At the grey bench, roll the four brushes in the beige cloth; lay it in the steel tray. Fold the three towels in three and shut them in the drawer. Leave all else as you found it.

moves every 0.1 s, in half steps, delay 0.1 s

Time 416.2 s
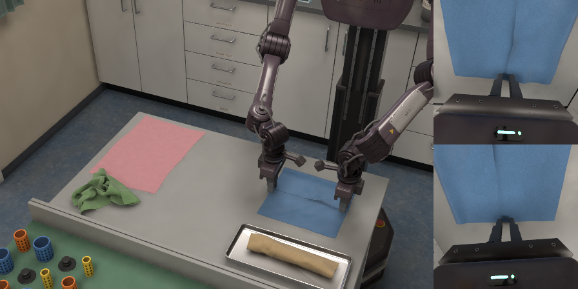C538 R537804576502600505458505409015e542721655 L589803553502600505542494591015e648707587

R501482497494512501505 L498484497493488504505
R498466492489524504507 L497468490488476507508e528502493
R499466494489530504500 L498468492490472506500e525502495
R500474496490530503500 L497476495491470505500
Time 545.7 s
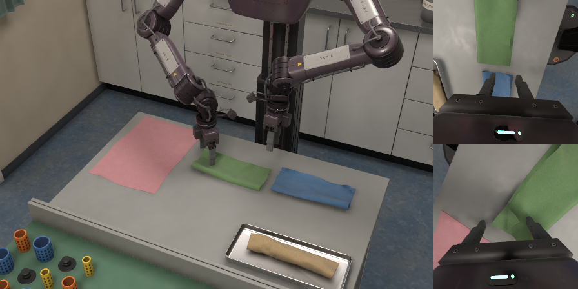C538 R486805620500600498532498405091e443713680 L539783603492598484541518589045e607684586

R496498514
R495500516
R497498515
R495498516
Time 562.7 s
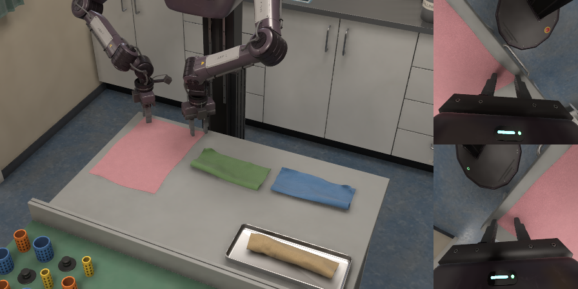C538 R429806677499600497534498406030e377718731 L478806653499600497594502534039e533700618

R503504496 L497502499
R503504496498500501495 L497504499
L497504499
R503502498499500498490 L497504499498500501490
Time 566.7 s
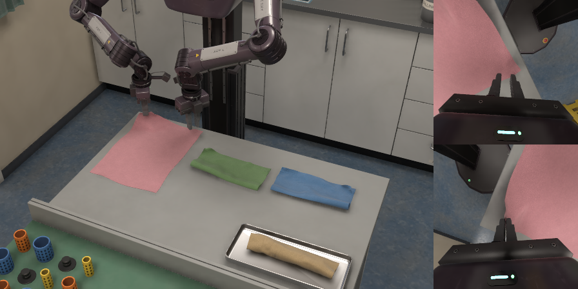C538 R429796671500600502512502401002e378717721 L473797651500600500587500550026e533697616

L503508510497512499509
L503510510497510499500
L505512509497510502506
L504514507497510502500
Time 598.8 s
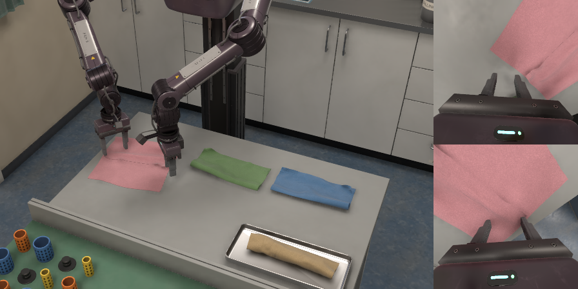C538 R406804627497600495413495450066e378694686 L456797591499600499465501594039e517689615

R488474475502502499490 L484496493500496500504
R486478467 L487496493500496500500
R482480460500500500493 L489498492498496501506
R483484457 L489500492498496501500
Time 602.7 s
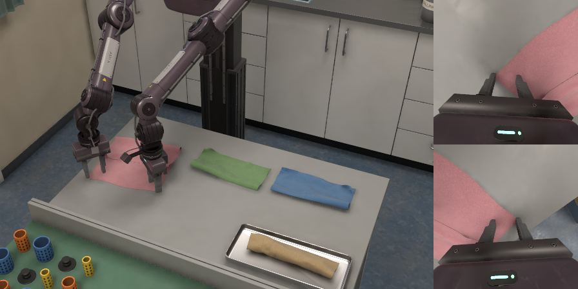C538 R393806599499600498411498454044e415699666 L444806583499600499454501589045e487699635

R502502508 L507500508
R504502507 L506502506
R505502509 L506502506500500500497
L506504506500500500509
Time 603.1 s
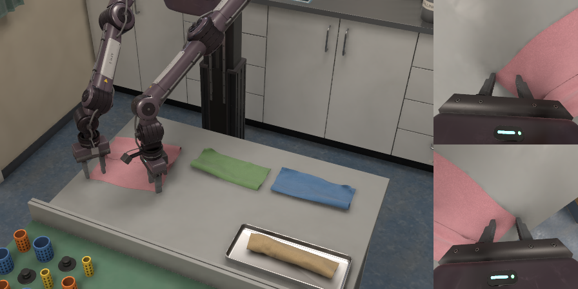C538 R393806599499600498411498454043e416700666 L444806583499600499453501588045e487699636

L506502506
R503504510
R505504509500500500496 L506502506497500499497
L505502509
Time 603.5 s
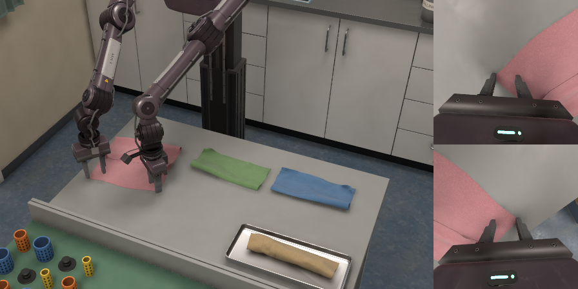C538 R393806599499600498411498454043e416700666 L444806583499600499453501588042e487700636

R506506510500500500490 L504502511500500500490
R508504510500500500490
R506504510 L503502510
R503504510498500501497 L505502509497500499497
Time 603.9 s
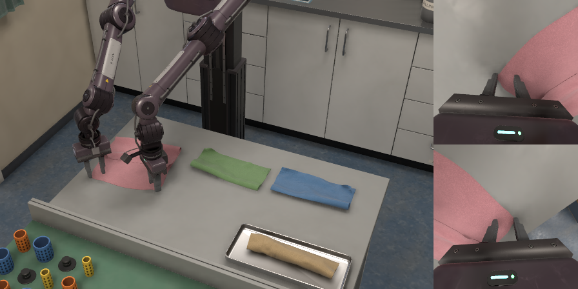C538 R394806599500600498411499454033e416700666 L444806584499600499453501588034e487700636

R506504510498500501495 L503504510498500501495
R504504511501500502500 L505504509500502500500
R504504511501500502496 L505502509500502500496
R506504510 L506502510499500498500
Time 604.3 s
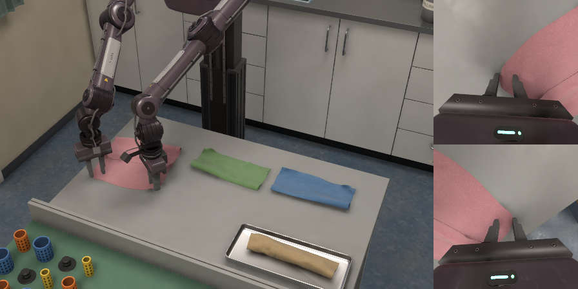C538 R395806599499600498411498454028e416700666 L444806584499600499454501589029e487699636

R503502510500500500497 L505504509499500498496
R506502510
R504502511498500501496 L506502510500500500497
hold
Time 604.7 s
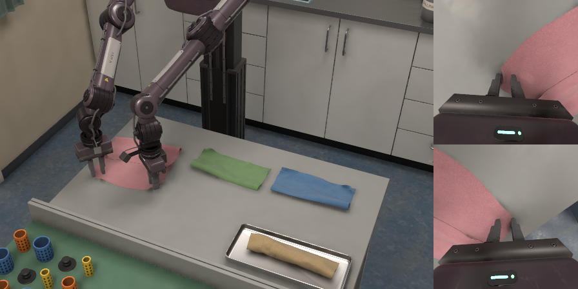C538 R395806600500600498411499454022e416699666 L443806585500600499454501589021e487699636

R503504510501498502496 L505502509500500500496
R504502511 L506502510
R504502511500500500496 L506502510497500499496
R504502511 L506504510
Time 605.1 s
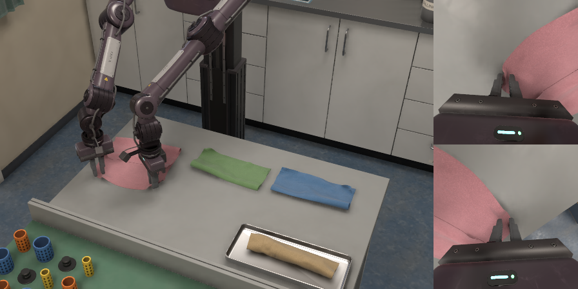C538 R396806600499600498411498454014e415699666 L443806585499600499454501589015e487699636

R504502511500500500497 L506504510500500500497
L506502510
R503502510501500502497 L506502510500500500497
R504502511
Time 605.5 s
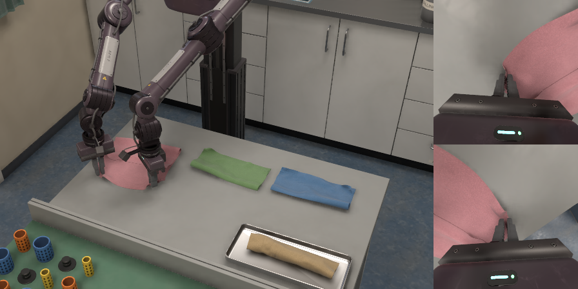C538 R397806600500600498411499454006e414698666 L442806586499600498454501589006e487699636

R507502512 L506502510
L507502512
R505502513
L506502510
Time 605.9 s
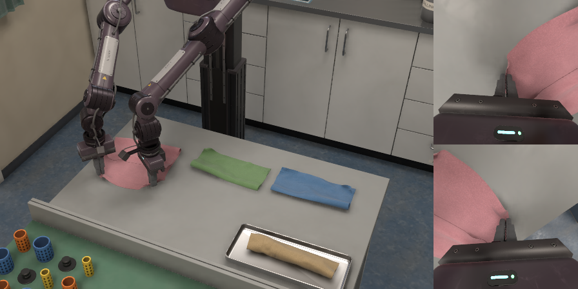C538 R397806600499600498411498454002e414698666 L442806586500600498453502588003e488699635

R504502511
hold
L506500510
hold
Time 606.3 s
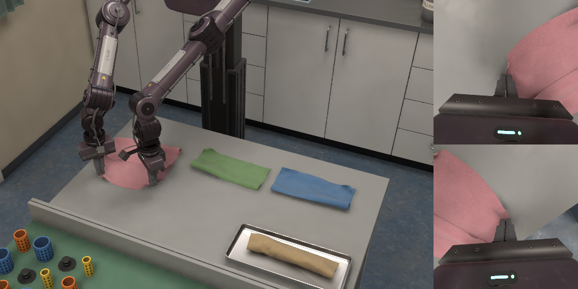C538 R397806600499600498411498454002e413697666 L442806586500600498453502588003e488699635

hold
hold
R503492514498490501500 L510492513500510500500
R504476516497480502500 L510476513496518500500
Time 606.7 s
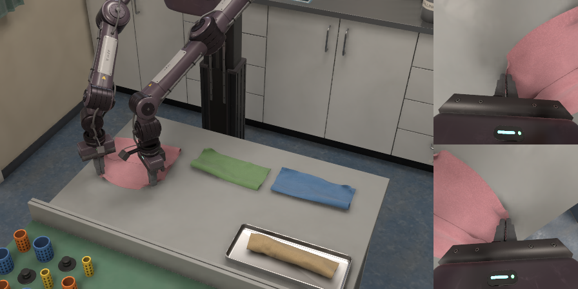C538 R397806600499600498411498454002e413697666 L442806587500600498454502589003e488698634

R502464512494478501500 L507464508494522501500
R506464515494476501500 L505462513496526500500
R507468517495476503500 L506468519496526500500
R507472517495474503500 L506472519494524501500
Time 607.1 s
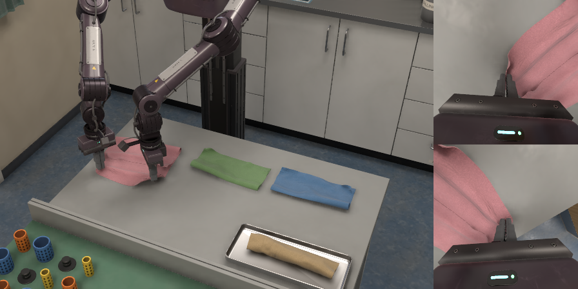C538 R398801602498600494420495441002e396688669 L443801588499600495468505595003e500692622

R508476518495474503500 L508476518494524501500
R508478523496476505500 L509478520495526498500
R507480526496476505500 L509480525495526498500
R507482528496476505500 L511482528493524499500
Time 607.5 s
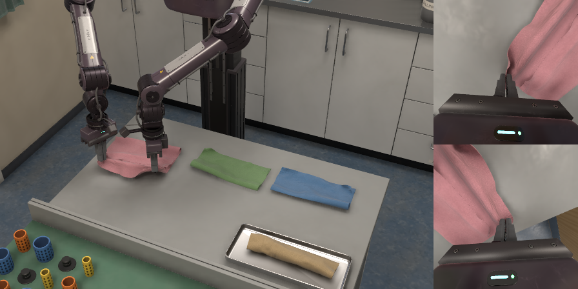C538 R399795606497599490433490427002e387682673 L444795592497600490487509599003e507687617

R508484530496474505500 L509484529493524499500
R509486529496476505500 L511488528495524498500
R508490530496478505500 L511490528494524497500
R508492530497476506500 L511490528492524498500
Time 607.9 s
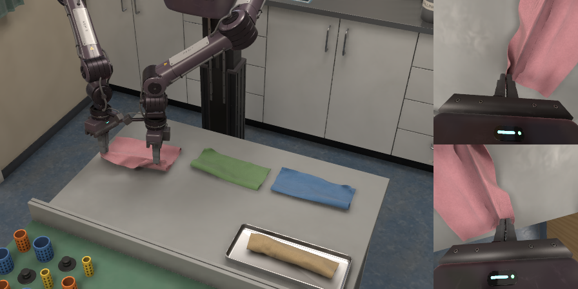C538 R401792612496599485448485416002e381677677 L446792598496599486505514599003e512683615

R509492532497476506500e484498516 L511492533492524498500
R509494532496478505500e479504523 L513494532494522497500
R506496524497486504500e486510517 L510496522496514497500
R503498510499494503500e497506504
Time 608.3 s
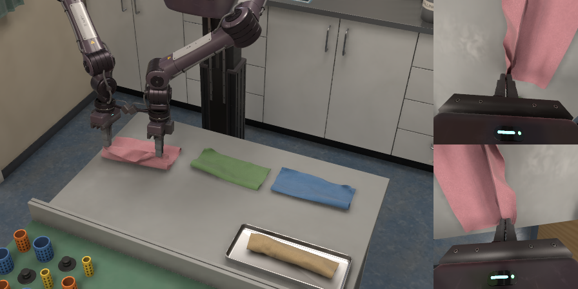C538 R403791618495598482464481409002e376675682 L447790604494598482523519595003e514681613

L503500501500502500500
hold
hold
L502498503
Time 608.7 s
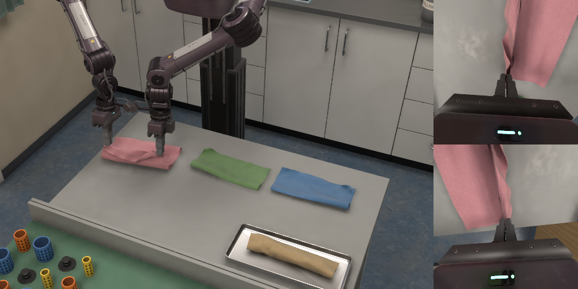C538 R403791619495598481467480408002e375676682 L448790605494598481526520595003e514681613

hold
L500500500
L500500500
hold
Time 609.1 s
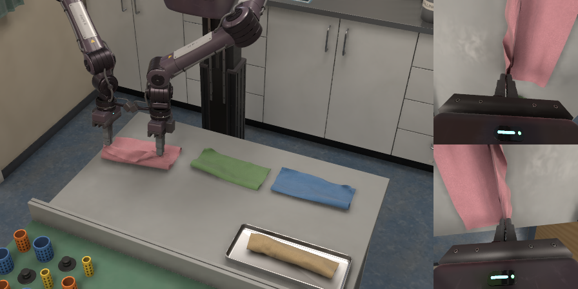C538 R403791619495598481467480408002e375676682 L448790605494598481525520595003e514681613

L501498502
hold
R503498505498496501500 L503498505499504498500
R506498515497490504500 L506500515496510497500
R505500522497484506500 L508500523495516498500
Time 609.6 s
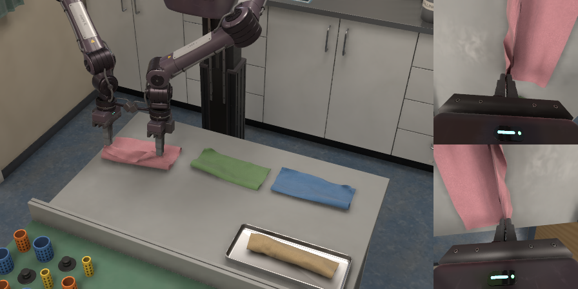C538 R403791619495598481468480407002e375676683 L448791605494598481526520594003e514681613

R506502524495480507500 L510502526495520498500
R508502523495480507500 L509502525494520497500
R508504523497482506500e492506511 L508502523492520498500
R508504523497482506500e492512514 L506504524494520497500
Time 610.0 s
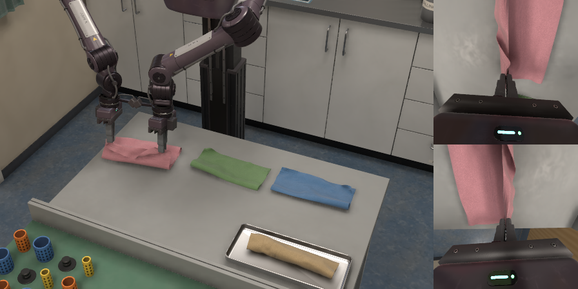C538 R404791624493597477482476405002e373675685 L449791610493597478539523589003e514680613

R508506523497480506500e494508510 L506506524494520497500
R508508523498478508500e492508511 L509508525493520495500
R507510526496478509500e491516517 L511508524493522495500
R508510523496480509500e493518516 L508510523494522497500
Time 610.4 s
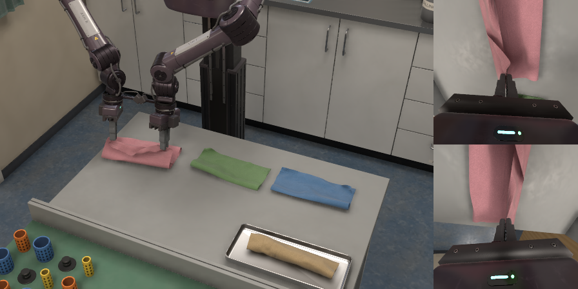C538 R406793629492596474498473404002e371676688 L450793615492596474553526581003e512680614

R507512521498480508500e498514508 L506512519494520497500
R508514518498478508500e497518511 L508516518493520495500
R506516515496478509500e496520514 L506516515493522495500e491514505
R504516511496480509500e499518510 L505516513493522495500e500522504
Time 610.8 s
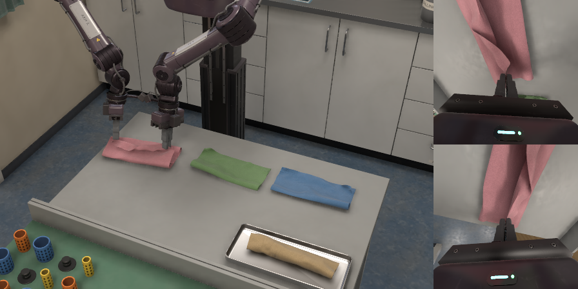C538 R407796633490595470515472405002e369680691 L452796619491595470566528570003e509681615

R504518511498480508500e500520509 L506518510493522495500e501524506
R505520509498478508500e500520509 L505520509493520495500e497520506
R504522507496478509500e502518503 L505522509493520495500e499526510
R503518505496482509500e504516503 L503518505493518495500e503524505
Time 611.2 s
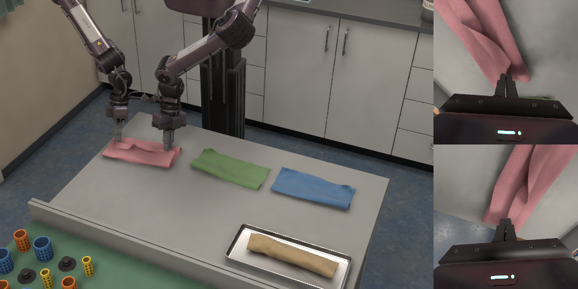C538 R408800635489593466532471410002e369684694 L452800622490594467578528556003e509685616

R504508503e503510501 L504510503496510497500
Re502504499 L503502501
hold
hold
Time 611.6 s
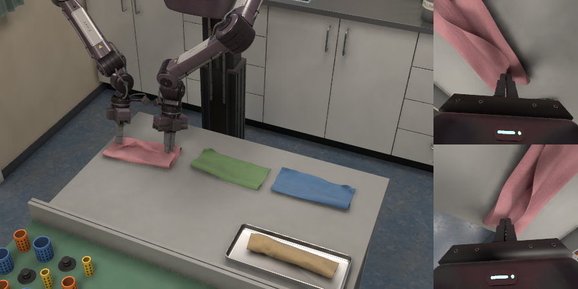C538 R408803636488592464540471413002e369686694 L452803622489593465583528549003e509688617

hold
hold
R502498499 L502498499
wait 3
R503498501505500497511 L504500503504500500510
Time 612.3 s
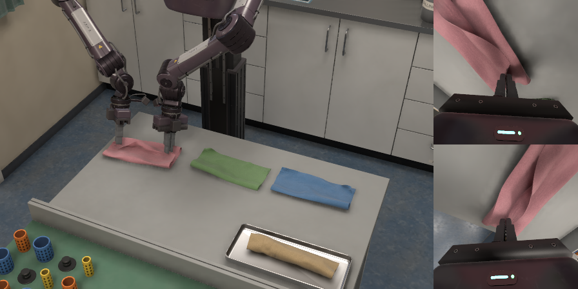C538 R408803636488592464540471413002e369686694 L452803622489593465583528549003e510688617

R504498503510504494522 L505500504508500498514
R504498503511506496500 L504498503510502497500
R504498503511506496534 L504498503511502496521
R503498501510504494500 L504498503512500498500
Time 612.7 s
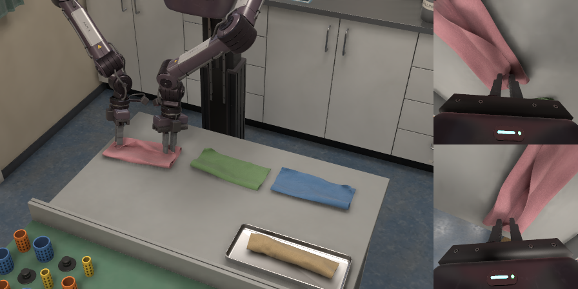C538 R408803636490595470537475410016e370686693 L453803622490595469583524550016e510688616

R501498502510504494517 L504498503512500498507
R501496502511506496500 L505498502511500496500
R503496501513506495512 L505498502511500496507
R503498501513506495500 L506500503511500496500
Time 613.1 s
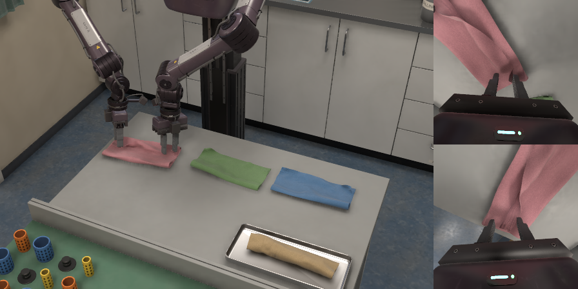C538 R408802636494598479532482407054e371686692 L453803622493598479584517552037e512687616

R501498502511506496512 L506500503511500496506
R502498503511506496500 L505500504511500496500
R504498503510506497500 L505500504511500499500
R501498502506504499500 L504498503506500499500
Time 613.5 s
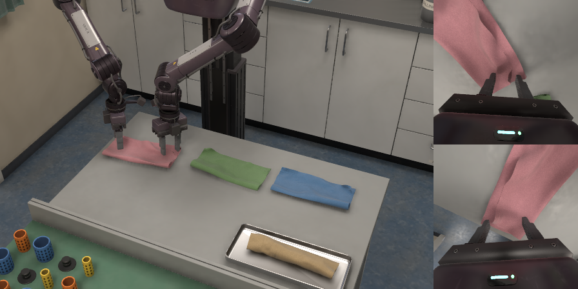C538 R408802636496599488527490404071e372686689 L454803623496599488584509553044e513687615

R501498502 L503498501
R501498502500500500500
hold
hold
R501490502500502500500 L514500508506500499500
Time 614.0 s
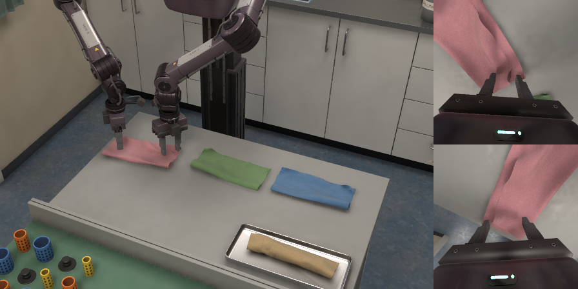C538 R408802636497599490526491404071e373687689 L454803623497599490584508553044e513687615

R502480503500504500500 L525502516510500497500
R503476505497508499500 L529502518510500497500
R503474510497512499497 L529502518508500498500
R502474512497516499500 L528502517
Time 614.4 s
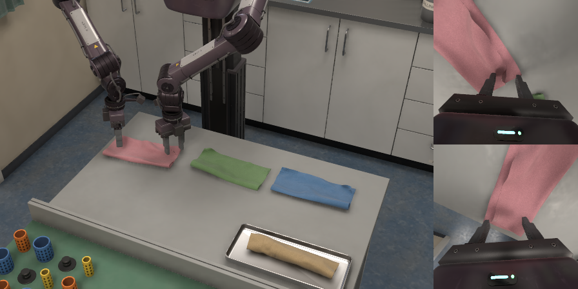C538 R408799636497599490522491403071e372685690 L458803625499600495585504553044e516687615

R503474514497518499500 L526502518503500498500
R505474518497520499495 L523500517
R505476522496520497491 L521500513e508496498
R506478524496520497500 L521500513498498501500e510496497
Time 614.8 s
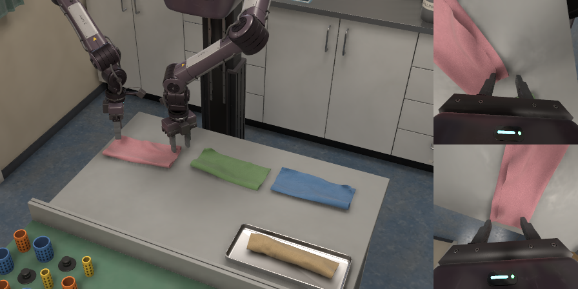C538 R409794639496599488509488401064e369684694 L463804629500600498585501553044e519687614

R506480524497520499500 L518498513498496501500e512498498
R506482524497518499500 L517492511497492502500e517500497
R506482524497514499495 L518488508495488503500e520496496
R506484524498514501500 L519484510494486506500e522494495
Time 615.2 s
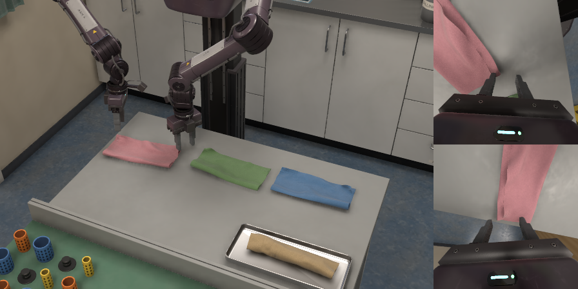C538 R410789644496599486494486401059e366682698 L467803631499600497583503556044e522687613

R508484523498514501500 L517476509494486506500
R507486526498514501500 L516470507493488504500
R509486525497514499496 L516466507493488504500
R509488525497514499500 L516464507493486504500
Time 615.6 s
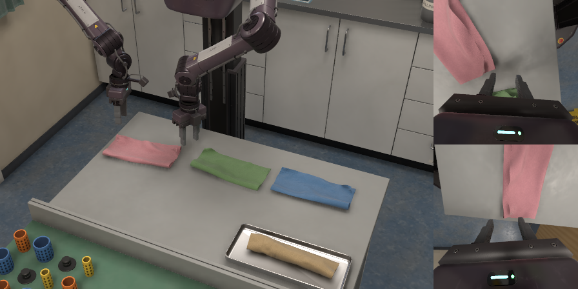C538 R411786649494599485484484403054e364682702 L471799633496600492576508564044e527685612

R507490526497514499500 L514462504495488503500
R507494517 L508476502497492502500
hold
hold
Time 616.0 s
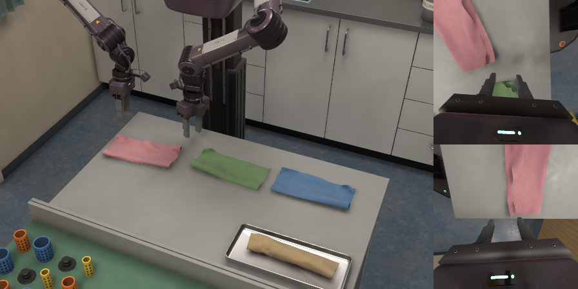C538 R412784654493598484475482405050e363682705 L473792634494599487570513570044e531682611

hold
hold
hold
B497500500
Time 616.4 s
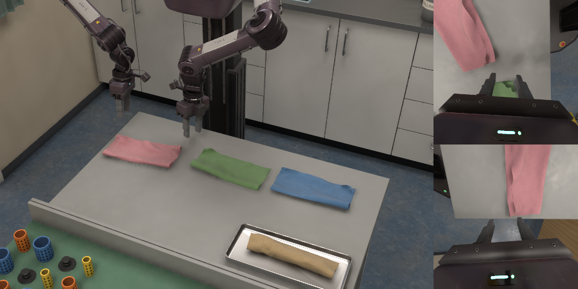C538 R412784654493598484475483405050e363682705 L473792634494599487570513570044e531682611

R501498502 B486500500
B472500500
B459500500
B449500500
